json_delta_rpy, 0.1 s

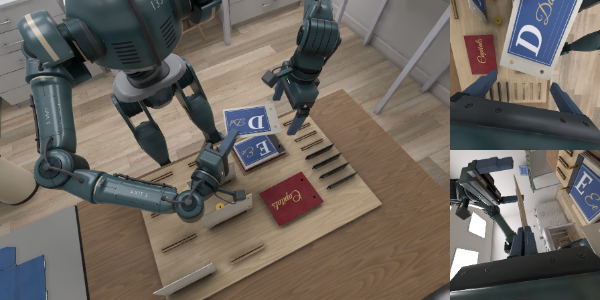R 464 40 188, -45 90 -1, 0 -1 -100, 3. L 494 183 192, -5 -18 -98, -91 41 -3, 110. Base. Camera 750 -141 700, -45 23 -86, 58 81 -8

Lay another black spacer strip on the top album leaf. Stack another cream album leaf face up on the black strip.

{"right": {"grip": 0.00}, "left": {"position": {"x": 0.7, "y": -0.6, "z": 0.1}, "rotation": {"roll": 2.4, "pitch": -1.0, "yaw": -0.8}}}
